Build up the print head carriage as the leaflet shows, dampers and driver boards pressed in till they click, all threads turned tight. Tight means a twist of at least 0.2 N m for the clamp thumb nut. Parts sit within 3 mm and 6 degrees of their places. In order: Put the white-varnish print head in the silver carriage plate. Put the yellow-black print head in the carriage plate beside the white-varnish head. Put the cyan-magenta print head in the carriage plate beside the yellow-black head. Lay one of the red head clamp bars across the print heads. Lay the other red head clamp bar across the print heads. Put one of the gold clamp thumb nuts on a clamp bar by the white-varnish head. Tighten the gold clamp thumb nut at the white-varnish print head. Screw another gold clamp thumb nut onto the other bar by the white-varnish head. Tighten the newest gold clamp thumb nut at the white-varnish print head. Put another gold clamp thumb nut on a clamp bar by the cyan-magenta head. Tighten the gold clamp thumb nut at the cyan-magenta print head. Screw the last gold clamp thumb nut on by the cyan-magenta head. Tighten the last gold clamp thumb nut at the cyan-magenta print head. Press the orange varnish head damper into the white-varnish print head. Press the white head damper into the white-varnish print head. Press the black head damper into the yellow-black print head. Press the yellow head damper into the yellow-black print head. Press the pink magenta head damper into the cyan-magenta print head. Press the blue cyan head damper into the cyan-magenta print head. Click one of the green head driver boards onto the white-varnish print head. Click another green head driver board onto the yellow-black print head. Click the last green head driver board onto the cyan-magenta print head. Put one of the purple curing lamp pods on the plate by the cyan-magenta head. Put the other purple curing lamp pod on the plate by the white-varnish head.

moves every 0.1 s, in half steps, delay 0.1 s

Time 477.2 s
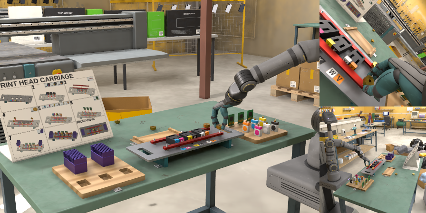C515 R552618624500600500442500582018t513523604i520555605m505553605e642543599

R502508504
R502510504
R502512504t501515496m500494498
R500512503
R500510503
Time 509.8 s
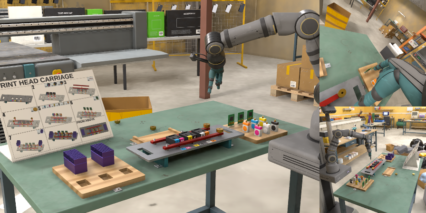C515 R547585639489599503547503588061t512489603i513589604m505537563e618522597

R502442501e500442500
R502446501e500442500
R500456503e498446499
hold
R500486503
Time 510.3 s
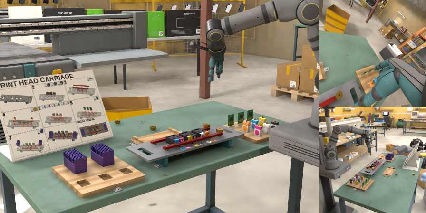C515 R547575639489599503547502588061t512489603i513589604m505537563e618511597

hold
hold
hold
hold
hold
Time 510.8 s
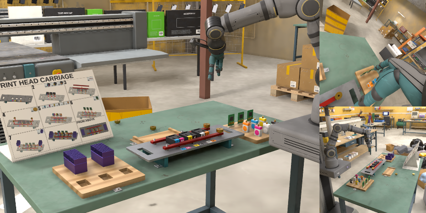C515 R547573639489599503547502588061t512489603i513589604m505537563e617508597

B501503500
B504511500
B509522500
B513532500
B517541500
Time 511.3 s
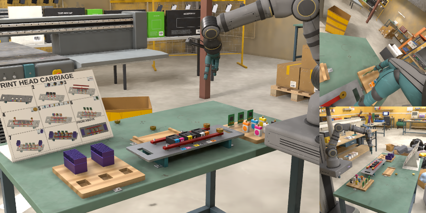C515 R543573638489599503547503588061t512489603i513589604m505537563e613508596

B520549500
B522555499
B524560499
B525563500
B525564500
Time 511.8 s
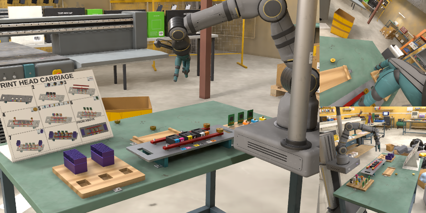C515 R511573631489599503547503588061t512489603i513589604m505537563e585508589

R502500501 B525563500
B524560499
B523555499
B520549500
B517542500
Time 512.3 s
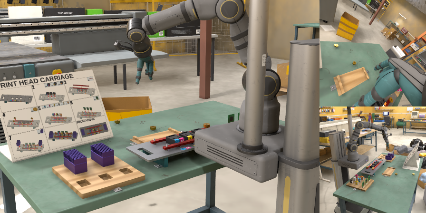C515 R478573623489599503547502588061t512489603i513589604m505537563e551508582

B513533500
B509523500
B505513500
hold
hold
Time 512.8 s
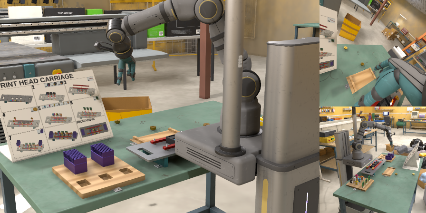C515 R464573620489599503547502588061t512489603i513589604m505537563e535508578

hold
hold
hold
hold
hold
R510512510500498500500t500505501i500495501
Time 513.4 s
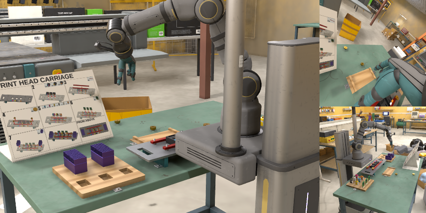C515 R465573620489599503547502588061t512489603i513589604m505537563e535508578

R520526523500496503500t500511501i500489501
R534548541501490506500t500513501i500486501
R544564558501486506500t500513500i500487500
R546582575501482508500t500512500i500488500
R545592589502478511500t500505500i500494500
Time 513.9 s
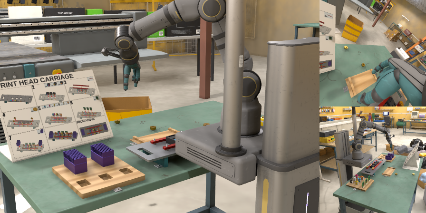C515 R469581626487599503542503591038t513504605i513573605m505537563e537507579

R534596601502474511500t500506500i500496500
R524594611502470514500t500505500i500495500m500500499
R506590618502468514500t500501500i500499500m500500499
R493584622504466515500t500502500i500497500
R478578626504466515500t500501500i500501500m500500501
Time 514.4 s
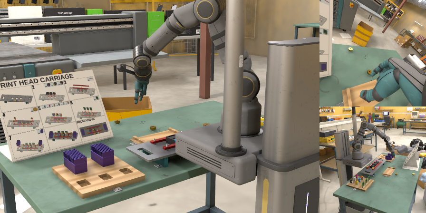C515 R474597644479598501527505596027t513512605i513565605m505537562e535508583

R465570629502466517500t500501500m500500501
R452564629502466517500
R442558629504466518500
R435554629505466516500
R431552628505468516500
